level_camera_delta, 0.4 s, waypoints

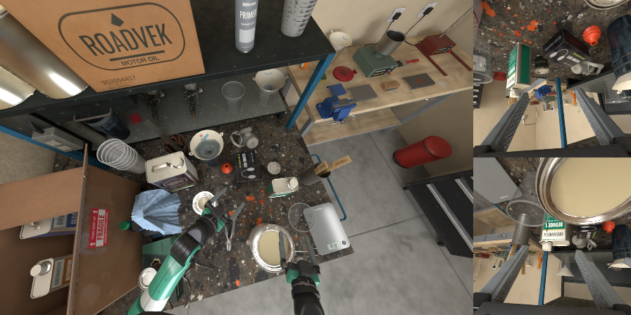R 201 619 -62, 13 64 75, -98 0 17, 80. L -15 635 76, 51 59 62, -77 0 63, 80. Base. Head 10 69. Camera 893, 0 93 36, 100 0 0

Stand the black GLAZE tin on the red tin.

R501500500500500500500 L500500500500500500500 B622513408
